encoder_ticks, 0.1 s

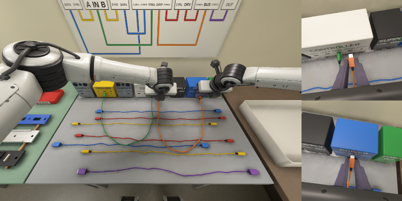R joints 101 50 -118 101 -115 52 -118, 588 -273 53, 50 0 -87, 0 -100 1, 17. L joints 94 2 -110 81 -114 67 -92, 573 -42 52, 50 -1 -87, 0 -100 1, 17. Torso joints 330. Base. Head 0 48. Camera 148 0 498, 67 0 -74, 0 -100 0
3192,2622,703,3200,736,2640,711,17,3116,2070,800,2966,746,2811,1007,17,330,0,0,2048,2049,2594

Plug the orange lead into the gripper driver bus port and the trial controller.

3188,2615,706,3184,741,2636,703,0,3115,2070,800,2965,746,2811,1006,0,330,0,0,2048,2050,2593
